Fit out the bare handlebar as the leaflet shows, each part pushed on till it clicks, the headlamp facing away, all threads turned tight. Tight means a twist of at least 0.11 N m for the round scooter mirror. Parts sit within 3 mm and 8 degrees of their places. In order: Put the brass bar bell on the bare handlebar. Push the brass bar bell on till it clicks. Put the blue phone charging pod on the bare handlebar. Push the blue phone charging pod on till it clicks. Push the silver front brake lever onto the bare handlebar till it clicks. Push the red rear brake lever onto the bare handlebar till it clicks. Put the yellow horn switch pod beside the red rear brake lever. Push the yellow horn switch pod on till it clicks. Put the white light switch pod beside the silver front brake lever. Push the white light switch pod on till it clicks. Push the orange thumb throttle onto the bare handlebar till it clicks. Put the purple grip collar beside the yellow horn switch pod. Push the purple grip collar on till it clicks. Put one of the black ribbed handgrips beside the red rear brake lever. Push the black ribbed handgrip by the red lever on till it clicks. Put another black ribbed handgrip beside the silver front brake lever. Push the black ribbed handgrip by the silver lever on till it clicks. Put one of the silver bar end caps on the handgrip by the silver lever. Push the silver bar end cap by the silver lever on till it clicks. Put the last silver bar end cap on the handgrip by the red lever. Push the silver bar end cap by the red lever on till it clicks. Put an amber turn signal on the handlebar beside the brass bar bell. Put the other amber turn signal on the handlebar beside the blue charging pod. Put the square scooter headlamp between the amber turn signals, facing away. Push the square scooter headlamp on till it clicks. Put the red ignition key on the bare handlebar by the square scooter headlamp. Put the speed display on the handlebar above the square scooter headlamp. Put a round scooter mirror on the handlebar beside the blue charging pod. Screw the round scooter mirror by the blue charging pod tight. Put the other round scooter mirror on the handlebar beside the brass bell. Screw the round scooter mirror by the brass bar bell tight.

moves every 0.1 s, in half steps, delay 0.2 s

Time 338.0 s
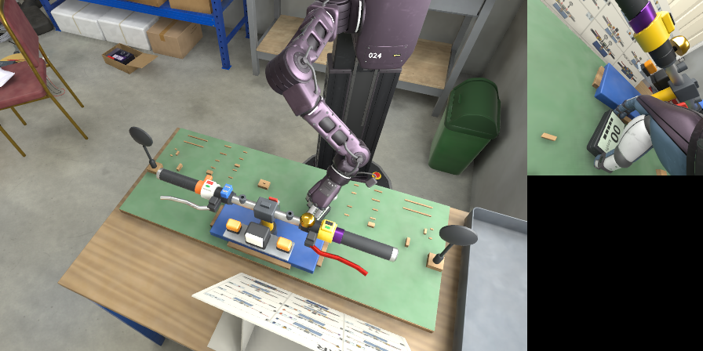C553 R530708372485599508433496426066t512505605i520582605m505585604r492534555l482533550e510620414

R496462500501486498500t504537492i498476500m500481499r500500498l500500498
R485442495500472500500r500500498
R473434492500458500500t503538491r500500498l501500498
R465434490500446500500e418474561
R463438489500442500500r500500498l500500498e405498575
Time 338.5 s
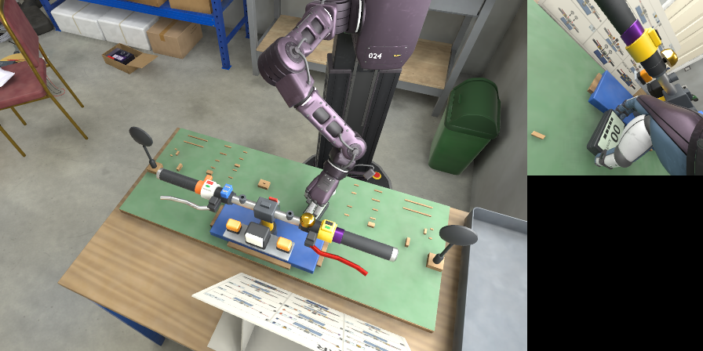C553 R527699371484599506447497415064t513504605i520580605m505581605r492533551l482533547e503613419

R463444489500440500500e410516579
R466446493500440500500e419518581
R470448497499438502500r500501498l500501498e432522578
R472448498499438502500e443516575
R471450500499440502500e459500563
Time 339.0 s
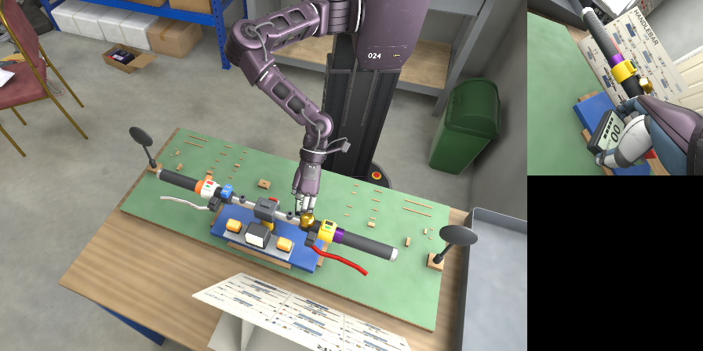C553 R518685368483599498496497400064t513505605i520580605m505581605r492533549l482534544e482615437

R471450500500440500500e471492553
R471452500500438500500r499501499l500501499e476498546
R470452497500438500500
R468452494499440502500
R464452487499438502500
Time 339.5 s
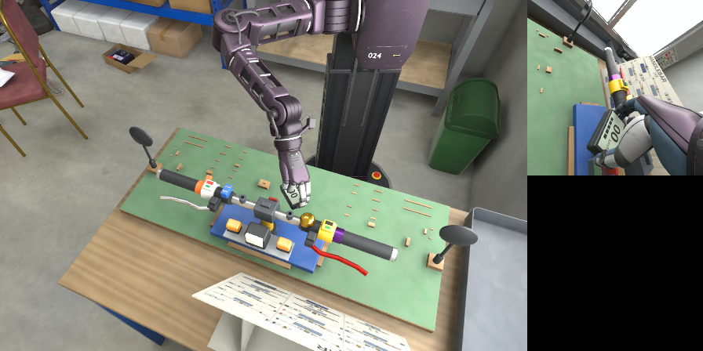C553 R510673368487599490547497412064t513505605i520580605m505581605r491535547l482535543e474615450

R457458478499438502500
R453468469500438500500
R454480463500444500500
R458490462498452499500
R470504470497468501500
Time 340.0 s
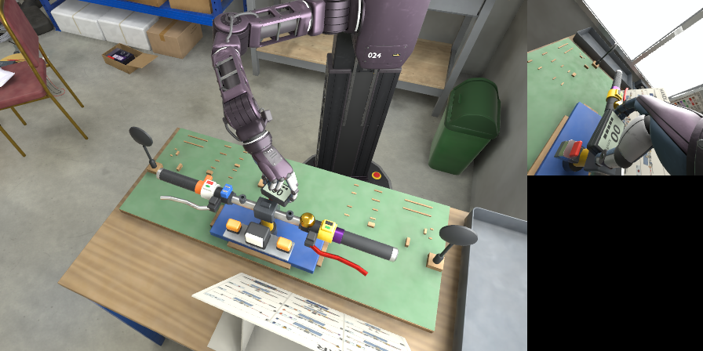C553 R500664362493599484582497442064t513505605i520580605m505581605r491535547l482535543e475616447

R482512483497480501500
R492510494
R498504499
hold
hold
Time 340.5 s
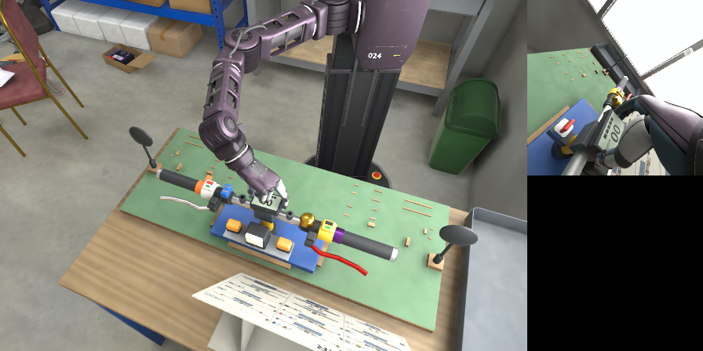C553 R494665356497598482592496461064t513505605i520580605m505581605r491535547l482535543e482620436

hold
R498496508499504502500
R496494514496506503500
R497494512496506503500
hold
hold
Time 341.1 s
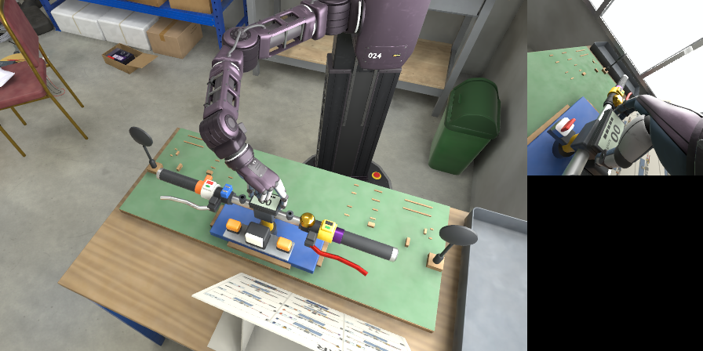C553 R493665357495598481591497458064t513505605i520580605m505581605r491535547l482535543e480620439

R502498501
hold
hold
R503498504
hold
hold
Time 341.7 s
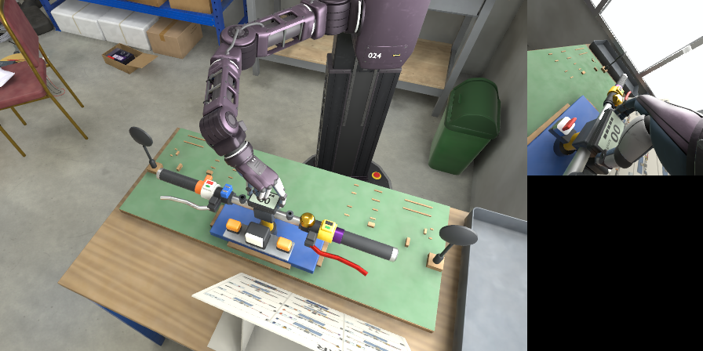C553 R493665358494598481591497458064t513505605i520580605m505581605r491535547l482535543e480620439

R503500504498500499500
R503504504
R503506504
R504506502
R504506502
R504506502
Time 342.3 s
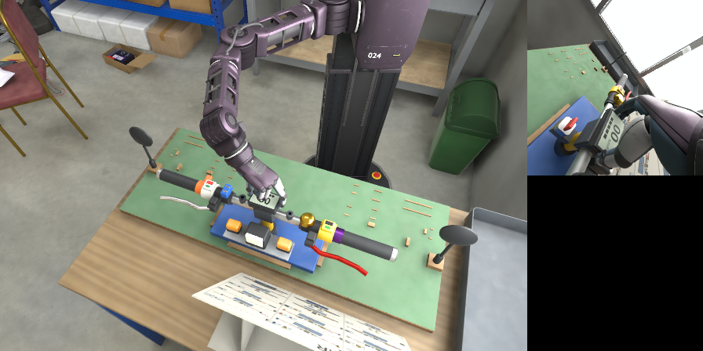C553 R493666358495598480590496458064t513505605i520580605m505581605r491535547l482535543e480620440

R504506502
R504504502
R504502502
hold
hold
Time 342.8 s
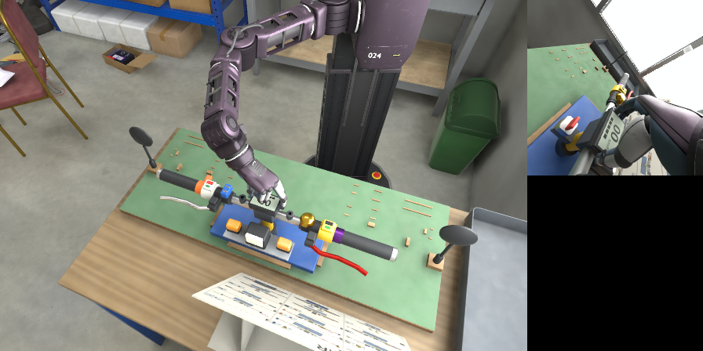C553 R493668358495598480590496458064t513505605i520580605m505581605r491535547l482535543e480621439

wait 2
R501508503t504548485i498470498m500477496r500501500
R501518503t504550483i498468497m500475496
R501522503
R501526503500502500500t505551483
R500530500
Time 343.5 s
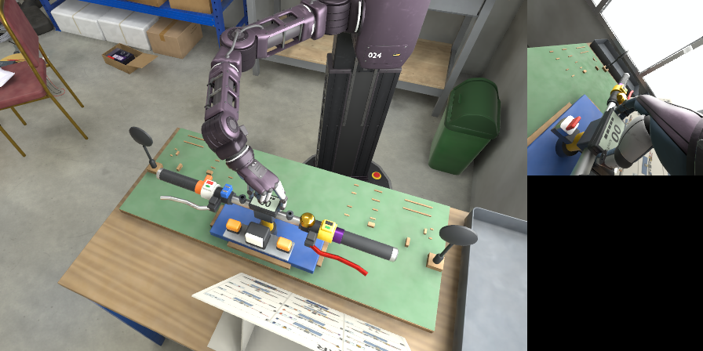C553 R493669358495598479590495457063t511505604i520580605m505581605r491536547l482535542e480622440

R500534500i499471498m500474496
R500534500504498502500
hold
hold
hold
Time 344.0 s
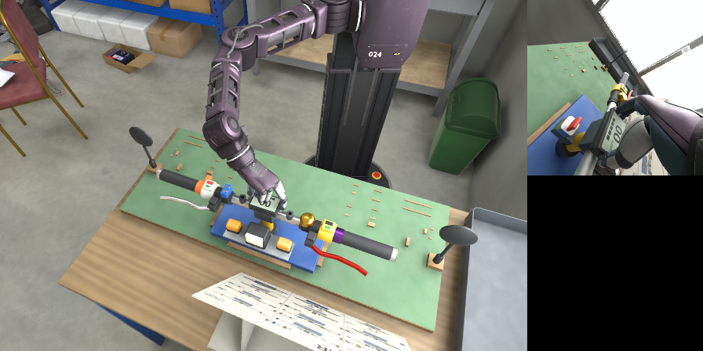C553 R493670358495597478590494456063t509504604i519580605m504581605r491536547l482535542e479623440

hold
R501516498t507548485i499474498m501477497e504496497
R501502498t507546487i499475499m501478498
R501496498t507544488i499476499m501479498
R500492500t505542489i499477499m500480498
Rt504541490i498478500
hold
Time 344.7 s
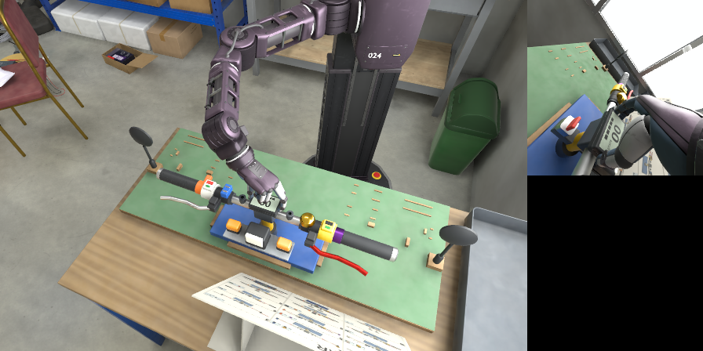C553 R493669358495598480590496457064t511504605i520580605m505581605r491536547l482535542e479621440

R503494504t502540491m499481499
Rt502539491
hold
Rm500481498
Ri499478500
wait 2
R503492504t500520499i499489501m500490500
Rt499500500i499500500m499500500
R503490504t500498500i500502500m500502500
R502488505t500497499i500504500m500504500
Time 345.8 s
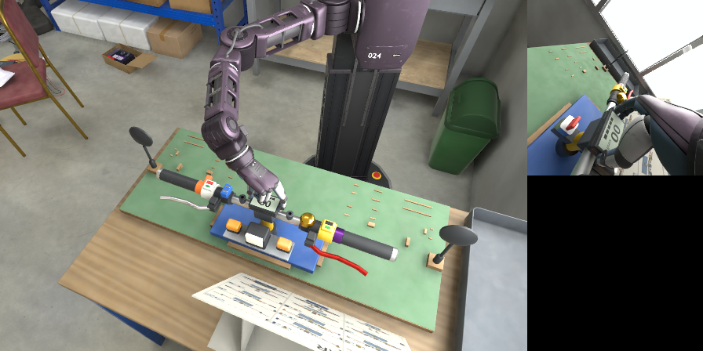C553 R493669358495598480590496457064t511504605i521580605m505582605r491536547l482535542e479621440

R503478508500502500500t501488498i500508499m500507500r500500501l500500501
R499470511500504500500t501485498r500497503l501497503
R490466517500506500500t501491500r500498505l500499504
R476472526500510500500t501499501i499498501m500499500r500499503l501499505
R457478539499518502500t500504501i499496501m500496500r500500502l500500504
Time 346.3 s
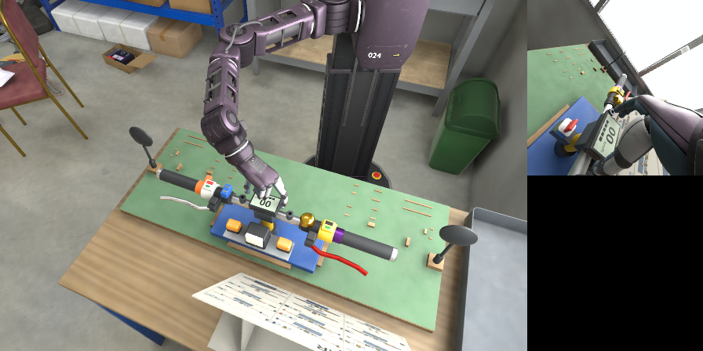C553 R493664359495598480589495456081t512490603i521589604m505589605r491534549l482534544e478619442

R436486552499528502500t500503501r500500502l501499503
R416494564499538502500
R402502571501548503500r500500502
R396504575501556503500r500500502l500500501
R395504572501560503500
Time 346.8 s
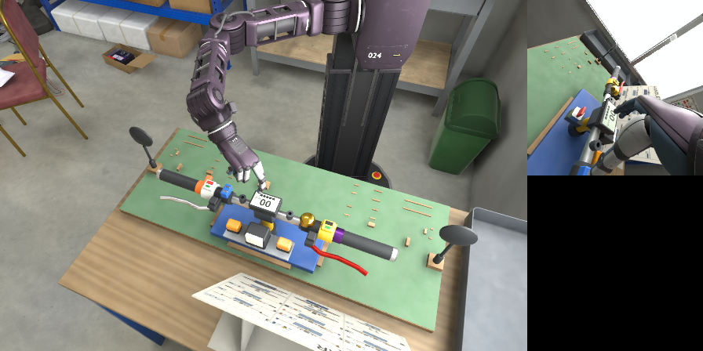C553 R480660369490598481580496440081t512492604i520586605m505586605r491534553l482533549e472619455

R395500572501562503500
R396496570501564503500r500500501
R395492572500566504500t500501500
R398490571500566504500
R395486572503564504500
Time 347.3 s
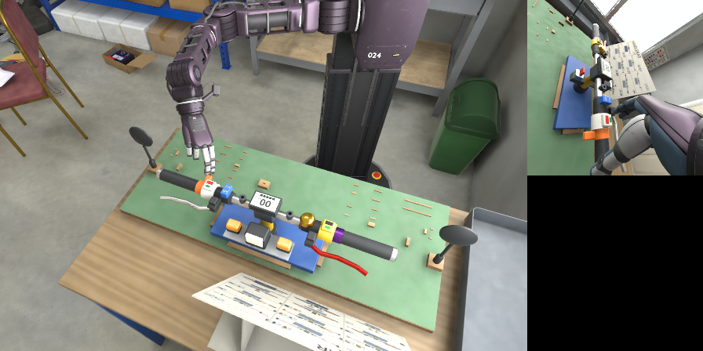C553 R449660389479597490534498406081t512492604i520586605m505586605r492533555l482533550e466624479

R393486571503562504500
R394486569503556504500
R398488567503552504500e501508507
R406492564502544501500
R419496555502534501500
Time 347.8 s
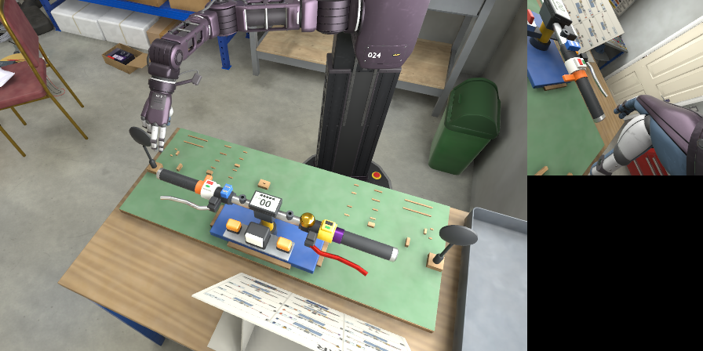C553 R425658405475597502486499401080t513494604i520586605m505586605r492533555l482533550e466626486

R439504540502522501500
R462510524501512503500
R483510512501506503500
R496504503
hold
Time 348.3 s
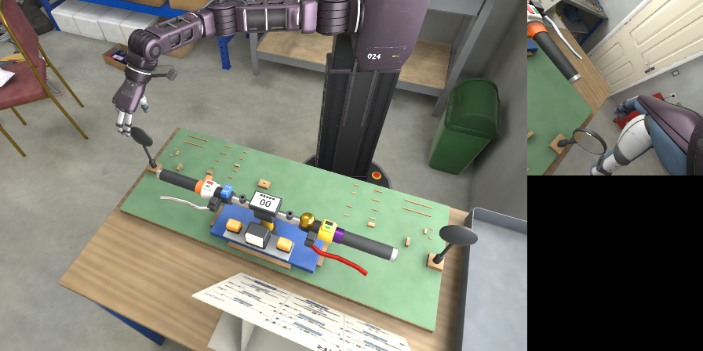C553 R405658418477597510460499409080t512493604i520586605m505586605r492533555l482533550e466626486

hold
R503498499
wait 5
R504498497
hold
hold
hold
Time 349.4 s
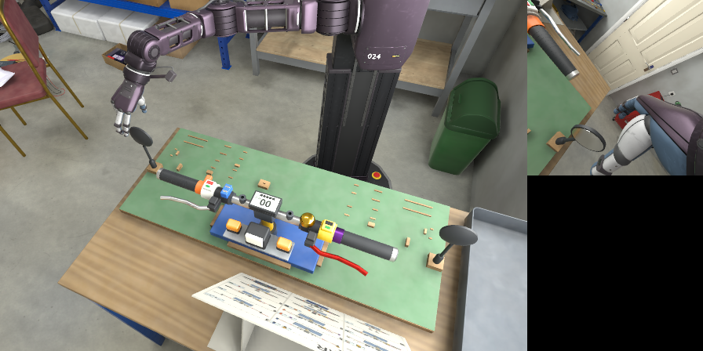C553 R405658418476597510459499409080t512493604i520586605m505586605r492533555l482533550e466626486

R503504499t500513500i500487500m500488500
R503510499
R503512499t500512500i500488500m500488500
R503510499502498501500t500511500i500488500m500488500
R503508499t500513500i500488500m500488500
R503508499t500511500i500489500m500488500
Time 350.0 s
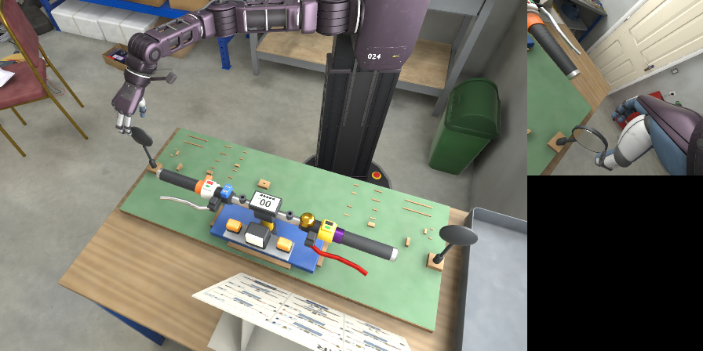C553 R405660418476597510459499409053t513507604i520572605m505573605r492533555l482533550e466626486

R503510499t501512498i500495499m500495498r500500499l500500499
R503510499t500502500i500497500m500496500r500501500l501500500
R501508498500498500500t501512497i500493499m500493498r500500499l500500499
R501508498t502525490i499485496m500485495r500500498l500500498
R503510499t500507498i500497499m500497499r500501500l500500499
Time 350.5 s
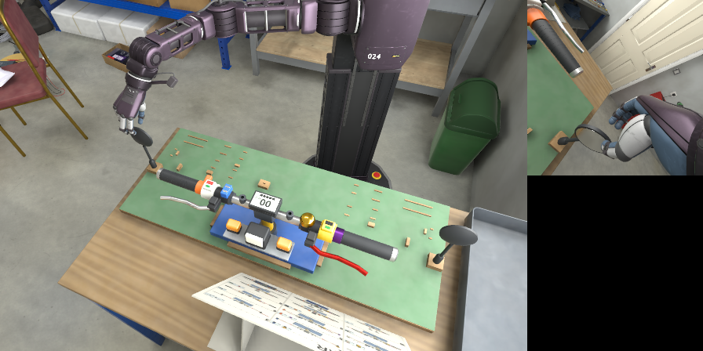C553 R405663417476596511460500408026t513521604i520560605m505560604r492534555l482533550e466626485

R502510501t499489503i500506501m500506502r500500501l500500501
R502508501i501510503
R503508499
R503510499
R503510499
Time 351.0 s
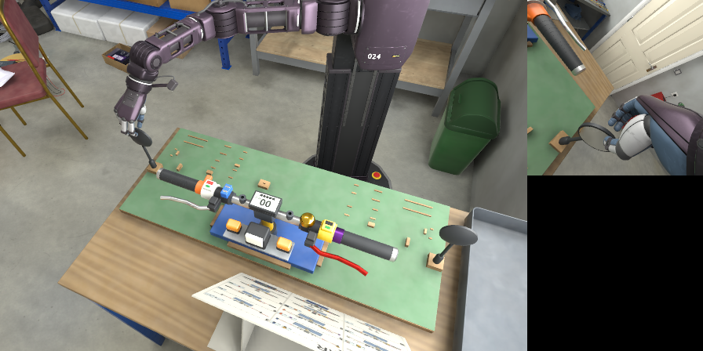C553 R404666417476596510461500408024t513522604i520558605m505558605r492534555l482533550e466627485

R503508499
R503508499
R502508501
R502510501
R502510501
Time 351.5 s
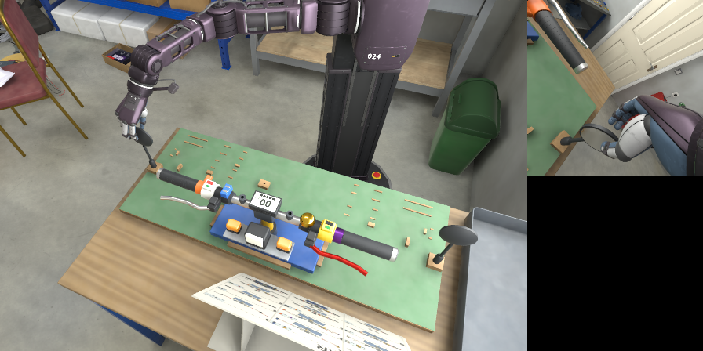C553 R404668417476596510461500408027t512520604i520559606m505559605r492534555l482533550e466627485

R503510499
R503506499
hold
hold
hold
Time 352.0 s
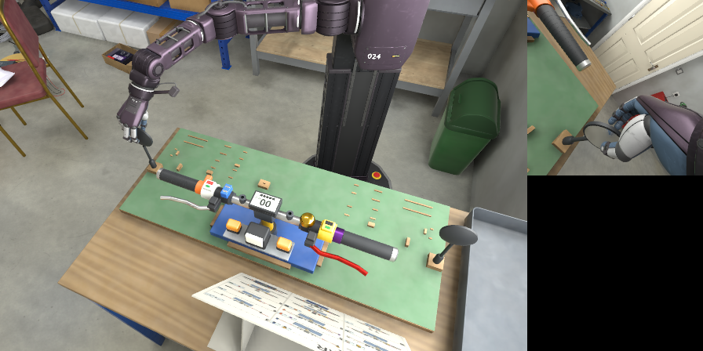C553 R404671417476596510461500408027t512519604i520559606m505559605r492534555l482533550e466627485

hold
hold
hold
hold
hold
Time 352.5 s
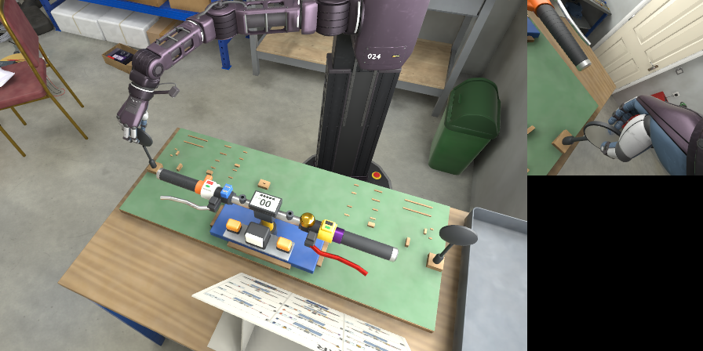C553 R404671417476596510461500408027t512519604i520559606m505559605r492534555l482533550e466627485

hold
hold
hold
hold
R502500501500498500500t500503500i500497500m500498500
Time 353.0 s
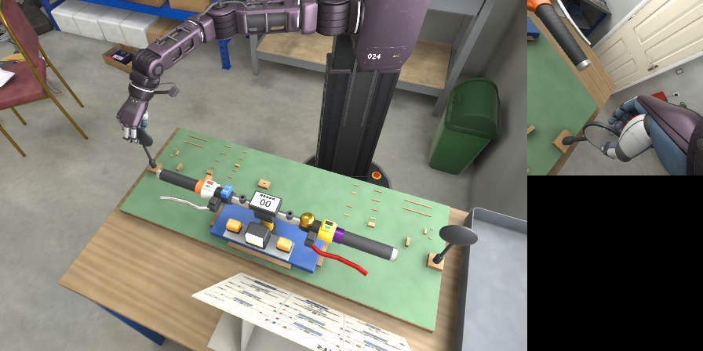C553 R404671417476596510461500408027t512519604i520559606m505559605r492534555l482533550e466627485

R502502501500494500500t500506500i500494500m500496500
Ri500494500m500496500
R503500499t500505500i500494500m500496500
Rt500504500i500494500m500496500
Rt500504500i500494500m500496500
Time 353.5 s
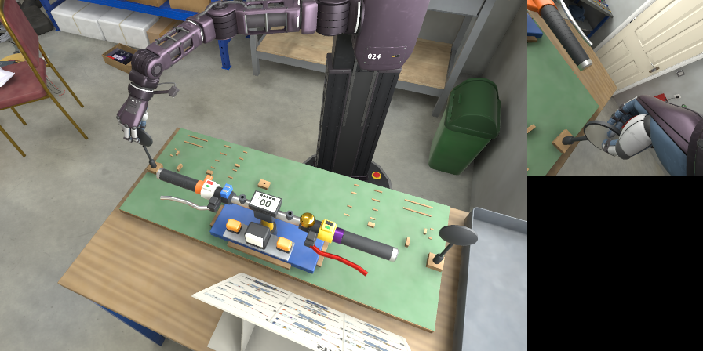C553 R404671417476596510463500407019t513524605i520555606m505556605r492534555l482533550e466627485

Ri500493499m500495500
Rt500499500i499499499m500495500
Ri499500499m500495500
Rt501510498i499495499m500499499
Rt502518495i499491498m500497498r500500498l501500498
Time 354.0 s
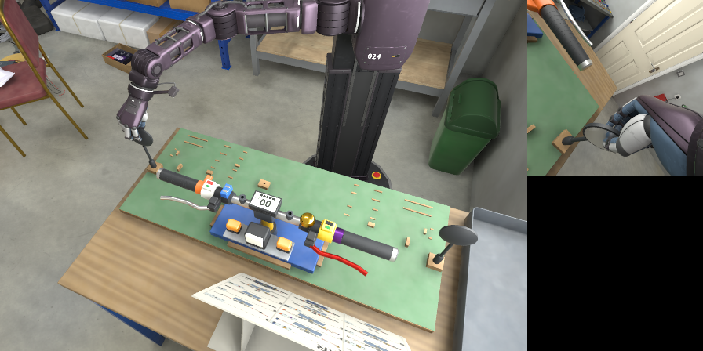C553 R404671417476596510463500407012t512525605i520549606m505550606r492534555l482533550e466627485

Rt502522492i498489496m500495496
Rm499492496r500500497
R502496501i497488495m499491496l501500498
R504480502t503519493r500500498
R505462498r500500498l500500498
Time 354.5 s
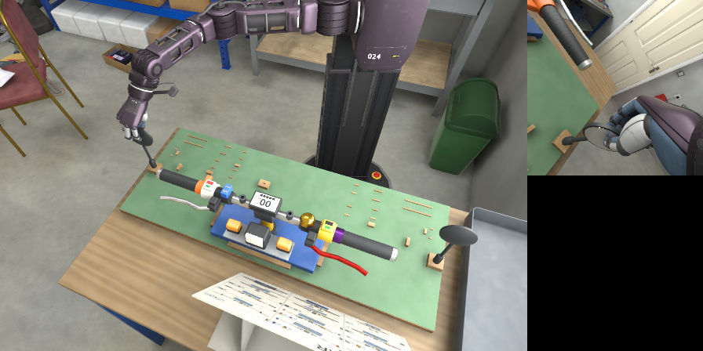C553 R404671417476596510463500407009t512528604i520548606m505550605r492534553l482533548e466627485

R514454493
R526454483t503520493m500492497r500500498l500500498
R545452470
R563448455r500500498l500501498
R575444445
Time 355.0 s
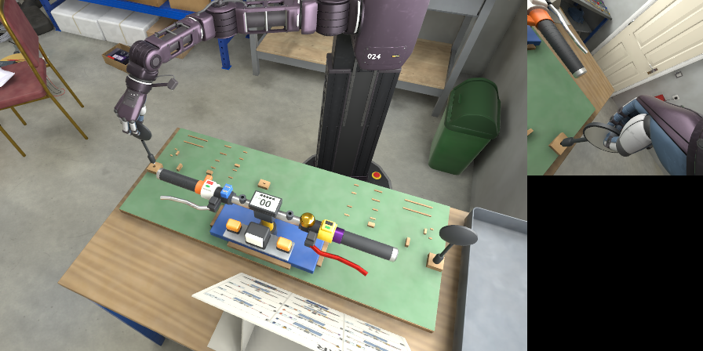C553 R407662415476597510463500407009t512528605i520548606m505550605r492533550l482533545e466626485

R581444441
R582444444500502500500t504520493m499492496r500501499l500501499
R582444444
R579442445
R578440444
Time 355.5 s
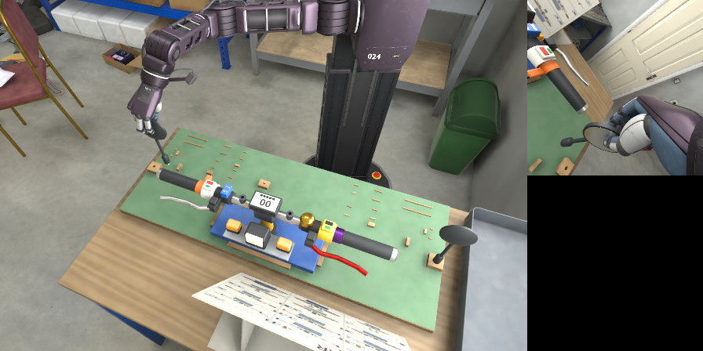C553 R423650403475596510463500407009t512528605i520548606m506550605r492534548l482534544e466624481

R574442446r499501499e510472451
R570446449e512456457
R572448450e515440463
R578448448500502500500e521430459
R582454444e527436453
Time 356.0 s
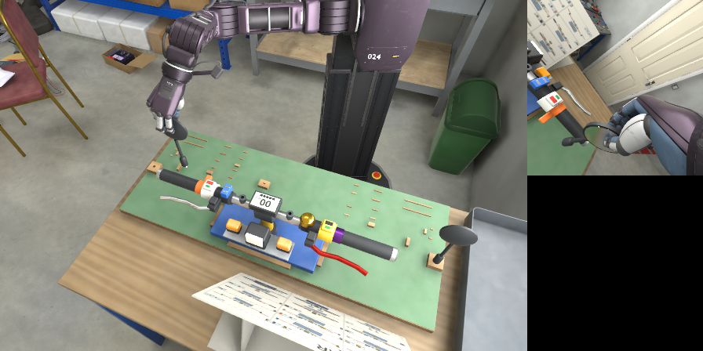C553 R444635388475596510462500407009t512527605i520548606m505550605r491535547l482535543e469614467

R588462440e531442448
R590478436e536444446
R593488435e544440445
R587500442e542456445
R580508447498502499500e537474449
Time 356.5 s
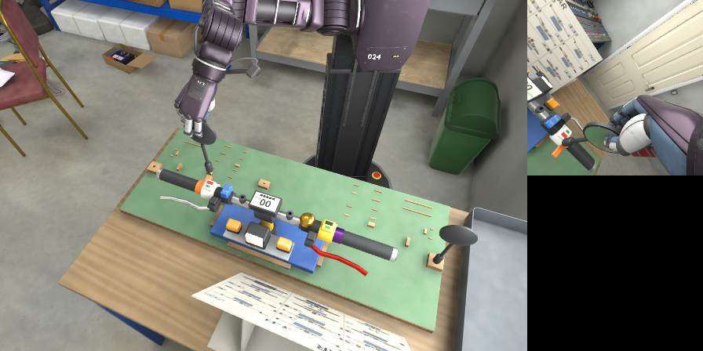C553 R462626375475596510461500408009t512528605i520548606m505550605r491535547l482535543e475601457

R561518460e526490459
R539520474
R519516489
R508508497
hold
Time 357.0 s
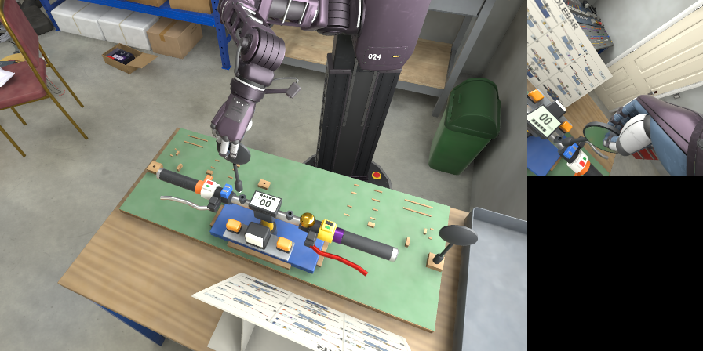C553 R479629363476596510460500408009t512528605i520548606m505550605r491535547l482535543e483595446

hold
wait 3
R503496504
R502496505
hold
hold
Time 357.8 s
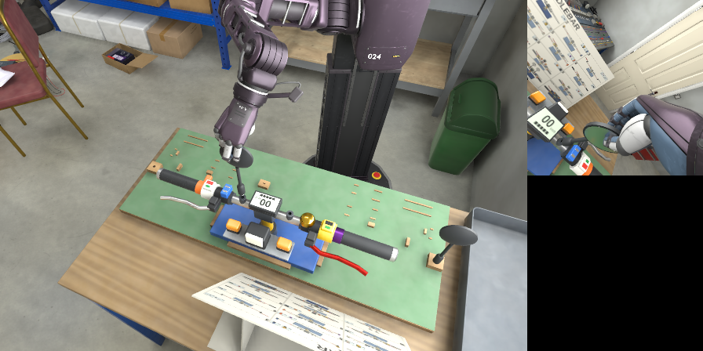C553 R480630363476597510461500408009t512528605i520548606m505550605r491535547l482535543e483595445

Ri498487495r500501500
hold
hold
R503500499498508499500
R501502498498512499500
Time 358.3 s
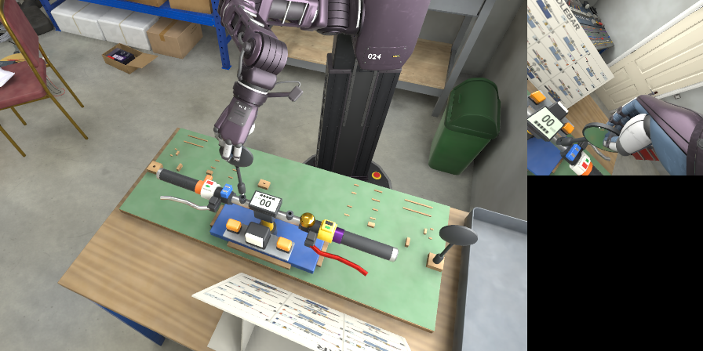C553 R480630363476597510461500408009t512527605i521547606m505550605r491536547l482535543e483595446

R503502499498510499500
hold
hold
R501498503
hold
hold
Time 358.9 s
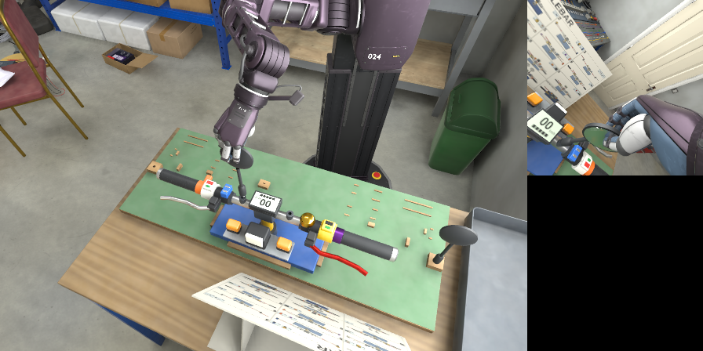C553 R480631362477597510455499411009t512527605i521547606m505550605r491536547l482535543e484595445

R504498502
hold
Rt504520493i496487495m500493497
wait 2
R502498501
R499498502
R497500501
R499502502
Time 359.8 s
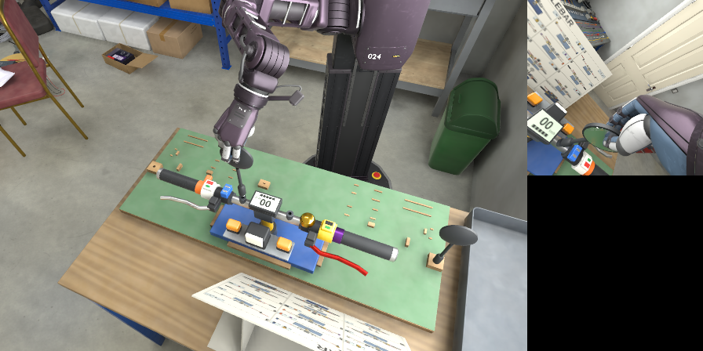C553 R480631362477597510455499411009t512527605i521547606m506550605r491536547l482535543e484595445

R502504501
R504506502
R504506502
R503506504
R501508503
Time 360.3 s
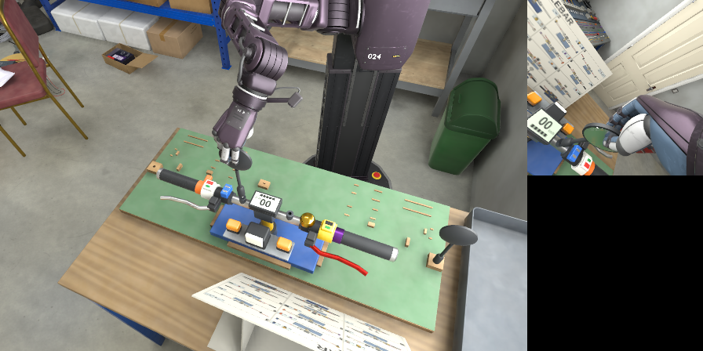C553 R479632362477597510455499411009t512527605i521547606m506550605r491536547l482535543e484596444

hold
hold
hold
Rt505520493i496486494
hold
hold
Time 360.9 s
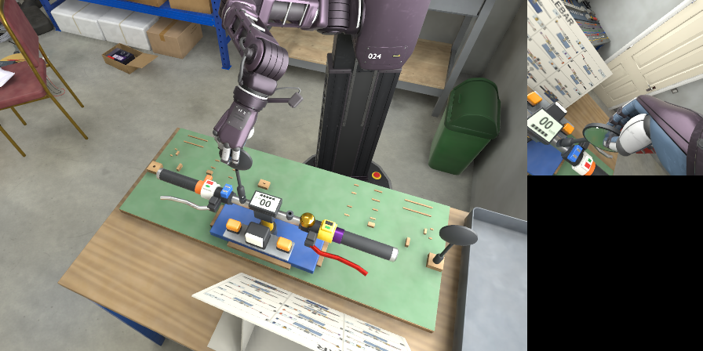C553 R479632362477597510455498411009t512527605i520547606m506550605r491536547l482535543e483596445

R502502501
R502496501
R502492501
R502488501
R504488502
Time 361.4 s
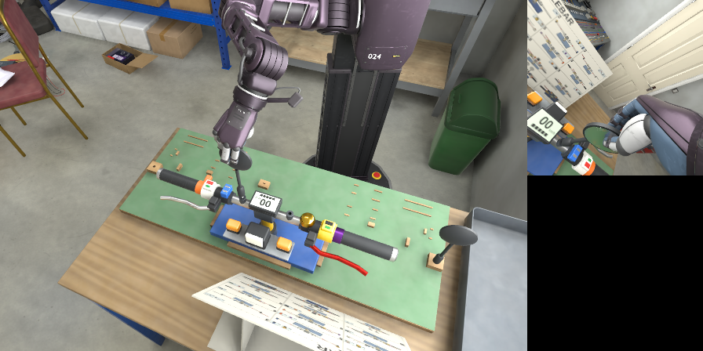C553 R479632362477597510455499411009t513527605i519548606m506549605r491536547l482535543e483596445

R504492502
hold
hold
hold
R505496503500498500500
R507496503499498497500
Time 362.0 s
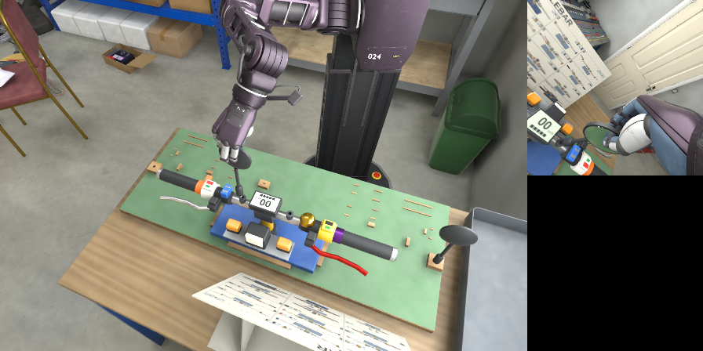C553 R479631362477597510455499411009t513527605i519548606m506549605r491536547l482535543e484595444

R505498503499498497500
hold
hold
hold
hold
hold
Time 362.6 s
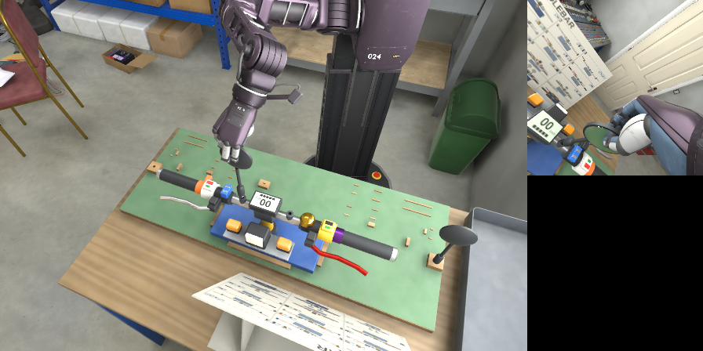C553 R480631362478597510456499410009t513527605i519548606m506549605r491536547l482535543e483596445

hold
R504500502
R505502503t503520493m499495498
hold
R503504504
R501506503
R501506503
R504506502
